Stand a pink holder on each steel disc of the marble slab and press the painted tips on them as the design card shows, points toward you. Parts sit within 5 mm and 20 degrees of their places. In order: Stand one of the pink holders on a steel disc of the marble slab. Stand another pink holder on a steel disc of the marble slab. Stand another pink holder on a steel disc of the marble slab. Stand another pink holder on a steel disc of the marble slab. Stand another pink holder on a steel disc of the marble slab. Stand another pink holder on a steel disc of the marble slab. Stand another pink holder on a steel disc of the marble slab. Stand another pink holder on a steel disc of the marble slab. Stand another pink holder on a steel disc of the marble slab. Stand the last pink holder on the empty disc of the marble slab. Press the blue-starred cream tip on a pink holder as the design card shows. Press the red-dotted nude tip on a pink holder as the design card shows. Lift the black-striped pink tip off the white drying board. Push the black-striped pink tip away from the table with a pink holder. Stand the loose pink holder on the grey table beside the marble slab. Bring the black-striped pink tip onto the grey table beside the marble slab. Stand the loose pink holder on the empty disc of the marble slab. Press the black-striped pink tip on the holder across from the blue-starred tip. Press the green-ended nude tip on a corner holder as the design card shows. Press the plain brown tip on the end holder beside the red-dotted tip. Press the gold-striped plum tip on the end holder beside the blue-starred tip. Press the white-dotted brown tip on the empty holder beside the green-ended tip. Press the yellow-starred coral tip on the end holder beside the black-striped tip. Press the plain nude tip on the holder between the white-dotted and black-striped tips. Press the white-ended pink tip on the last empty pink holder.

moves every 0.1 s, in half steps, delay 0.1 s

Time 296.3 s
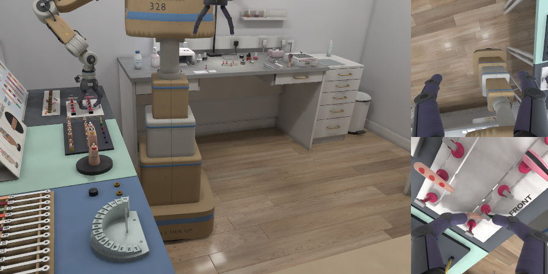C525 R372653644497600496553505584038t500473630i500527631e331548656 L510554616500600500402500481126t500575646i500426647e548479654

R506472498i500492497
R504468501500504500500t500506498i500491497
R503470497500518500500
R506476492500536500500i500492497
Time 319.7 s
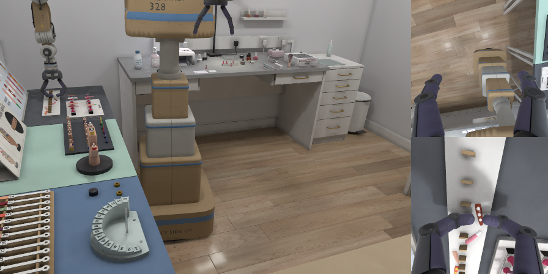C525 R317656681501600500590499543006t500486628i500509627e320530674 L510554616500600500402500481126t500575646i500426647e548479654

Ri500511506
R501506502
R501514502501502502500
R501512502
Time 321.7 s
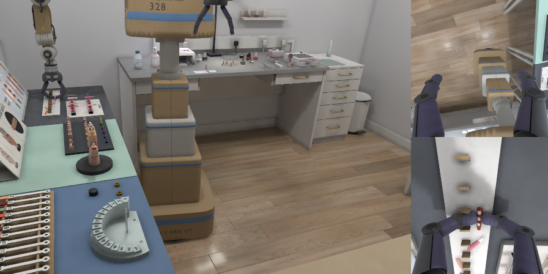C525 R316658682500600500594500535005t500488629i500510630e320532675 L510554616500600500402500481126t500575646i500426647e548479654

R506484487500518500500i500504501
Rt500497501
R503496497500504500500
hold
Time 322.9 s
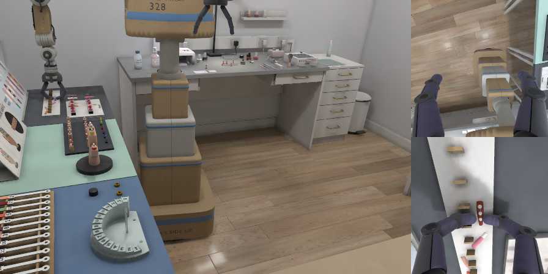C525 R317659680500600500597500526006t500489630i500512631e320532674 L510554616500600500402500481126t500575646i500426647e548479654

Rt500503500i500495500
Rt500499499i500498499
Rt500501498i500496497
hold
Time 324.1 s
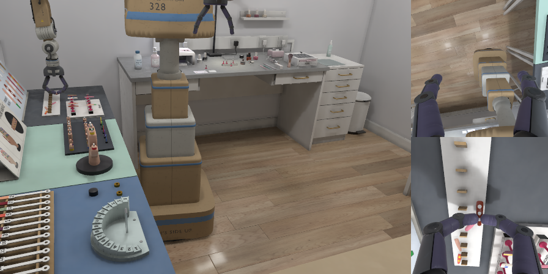C525 R323649677500600500591500542002t500490630i500509630e319522673 L510554616501600500402501481126t500575646i500426647e548479654

R596476453502418499500
R596484453502416499500
R597488455501416502500
R598490452501416502500
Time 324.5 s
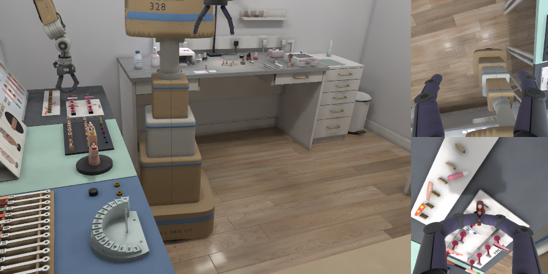C525 R342644666499600501551500586002t500491630i500509630e320522671 L510554616501600500402501481126t500575646i500426647e548479654

R594494454501418502500
R590500455501420502500
R584504461501428502500
R563510473501448502500
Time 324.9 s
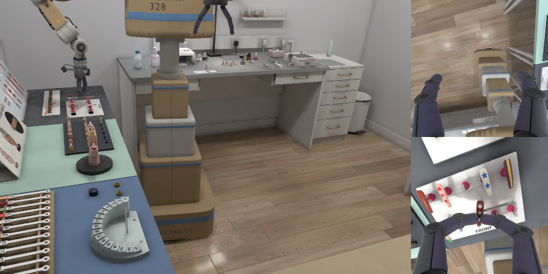C525 R362643656497600499492500600001t500491630i500509630e323536667 L510554616501600500402501481126t500575646i500426647e548479654

R540512482501466502500e526544472
R519508494501484502500e514520480
hold
hold
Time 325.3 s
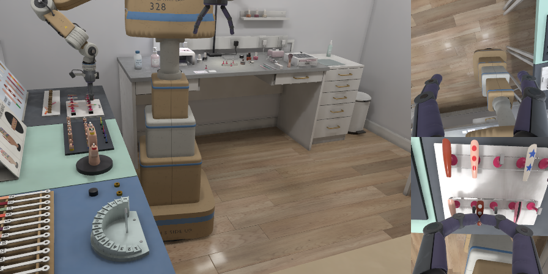C525 R372645651497600499464500593001t500491630i500509630e328546661 L510554616501600500402501481126t500575646i500426647e548479654

R501496504500500500500
R503498501
R506500494496500499500
R508502487493500498500
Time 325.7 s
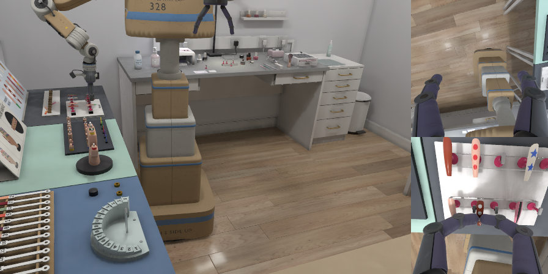C525 R372646650497600499463500593001t500491630i500509630e328546661 L510554616500600500402500481126t500575646i500426647e548479654

R506504492
R504506499
R503506501
R501504502t500502499i500497499
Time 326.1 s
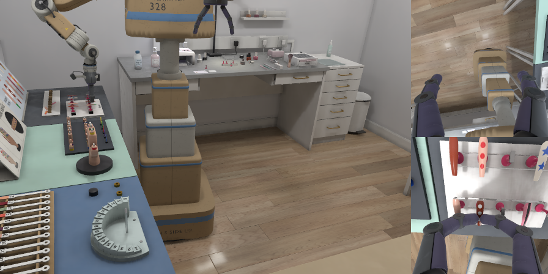C525 R373647649497600496463503593001t500491630i500509630e328547661 L510554616500600500402500481126t500575646i500426647e548479654

Rt500501500i500499500
Rt500499500i500501500
Rt500496500i500503500
hold
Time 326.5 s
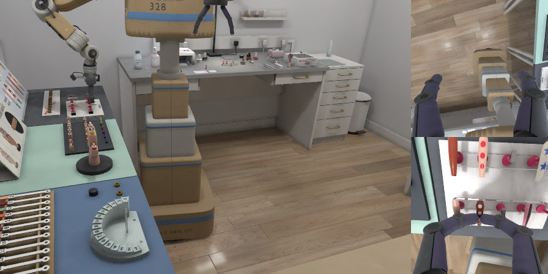C525 R373648649497600496463503593002t500490630i500509631e329547661 L510554616500600500402500481126t500575646i500426647e548479654

Ri500503500
hold
hold
R503496501
R503488501
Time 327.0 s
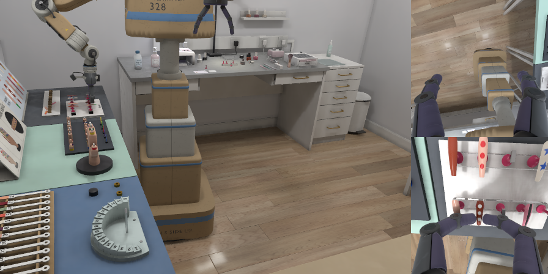C525 R373648649497600496463503593009t500487630i500512630e328547661 L510554616500600500402500481126t500575646i500426647e548479654

R501482502500506500500t500495500i500506500
R501482502499538498500t500484501i500518500
R499484503501572497500t500482500i500519500
R498488501502588499500
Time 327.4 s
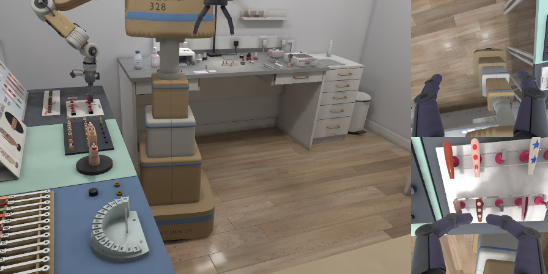C525 R373645649498600496481503598028t500477631i500522631e328546661 L510554616500600500402500481126t500575646i500426647e548479654

R498494501502590499500
R500498500501590497500t500498500
R499500503501590497500
R498500501499590498500
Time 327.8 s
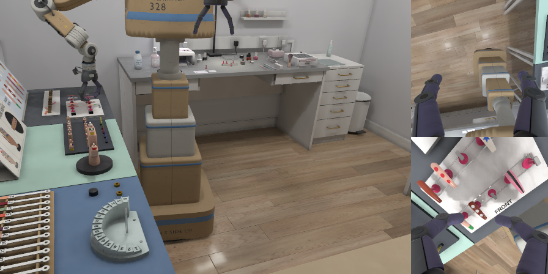C525 R372644648498600499546501589047t500468630i500532631e328546661 L510554616500600500402500481126t500575646i500426647e548479654

R498500501499586498500
R499500503499580498500
R501500502499566498500
R501500502499540498500
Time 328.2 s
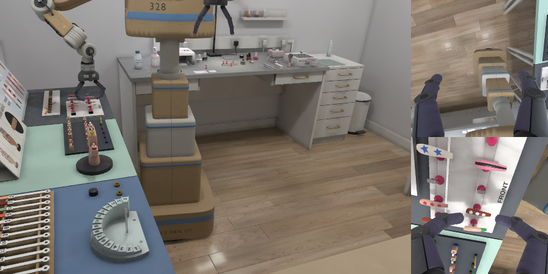C525 R372645648499600500588501547048t500468630i500532631e328546662 L510554616500600500402500481126t500575646i500426647e548479654

hold
hold
hold
R510496505
R520496510
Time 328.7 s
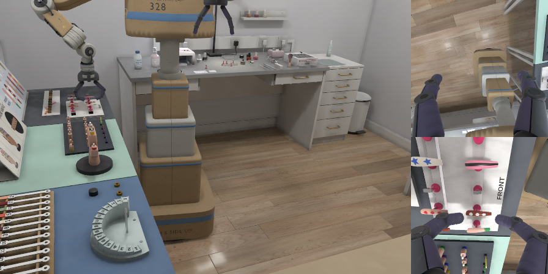C525 R372645648500600500593500536048t500468630i500532631e327545663 L510554616500600500402500481126t500575646i500426647e548479654

R527500512
R527504512
R518508509
R506508504
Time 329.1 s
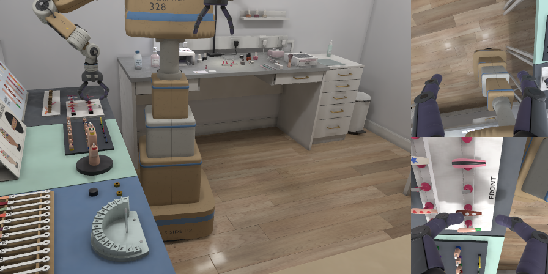C525 R376646650500600500593500536048t500468630i500532631e329549662 L510554616500600500402500481126t500575646i500426647e548479654

R501498502
R498488501t500505500i500494500
R482480496t500511500i500488500
R457476491500502500500i500488500
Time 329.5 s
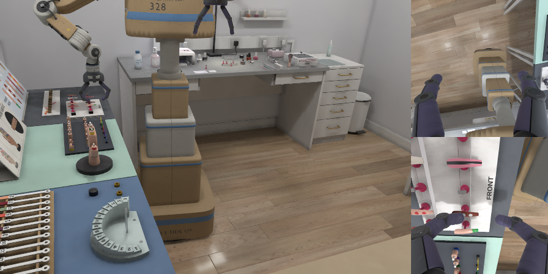C525 R377646650500600500593500536046t500469630i500531631e330550662 L510554616500600500402500481126t500575646i500426647e548479654

R425482483t500511500i500488500
R401494476500502500500t500499499i500499499
R387504473500504500500t500500499i500498498
R387510471t500499500i500497500
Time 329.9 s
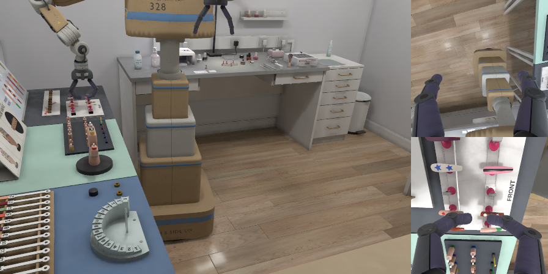C525 R362643647500600500594500535021t500481630i500519631e324538665 L510554616500600500402500481126t500575646i500426647e548479654

R387516473498502501500t500503501
R392520475498504501500t500504501
R399526477t500501500i500499500
R413532479t500503498i500496498
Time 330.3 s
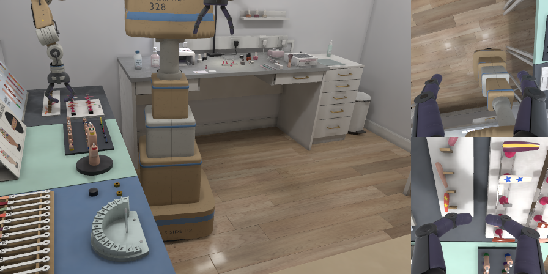C525 R338647640500600500594500533018t500481630i500516630e322531667 L510554616500600500402500481126t500575646i500426647e548479654

R439532487t500500499i500499500
R466526494498502501500t500502499i500496498
R487514498t500500501i500500501
Rt500502500i500497499
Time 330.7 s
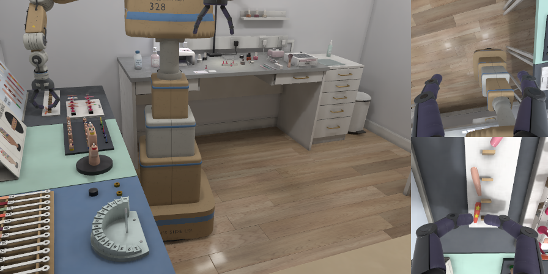C525 R324655637501600500595500532015t500483629i500514630e323537667 L510554616500600500402500481126t500575646i500426647e548479654

Rt500501501i500502501
Ri500502501
R501500504
R501508504
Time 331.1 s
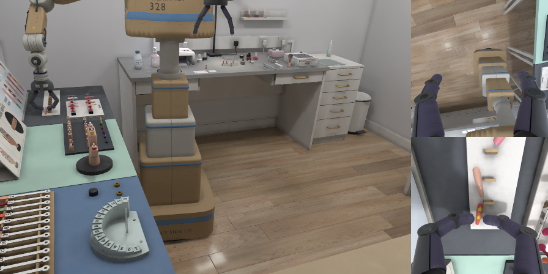C525 R323655637500600500595500532013t500484630i500514630e323537667 L510554616500600500402500481126t500575646i500426647e548479654

R501516504500502500500
R501514504
R501506502t500505500i500495500
hold
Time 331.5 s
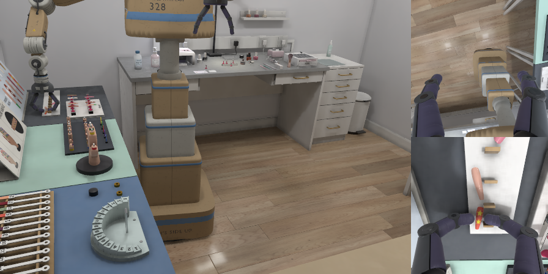C525 R323658637500600500595500531014t500484630i500515630e324540666 L510554616500600500402500481126t500575646i500426647e548479654

hold
Rt500504500i500495500
R501498502i500495500
Rt500499500i500499500
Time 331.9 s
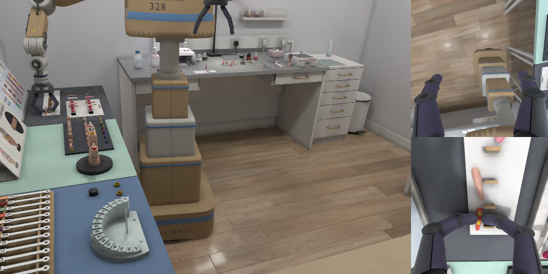C525 R323659637500600500595500531005t500489630i500511630e324540666 L510554616500600500402500481126t500575646i500426647e548479654

Rt500500499i500496498
Rt500501498i500496497
Rt500503499i500496498
R495498504500496500500
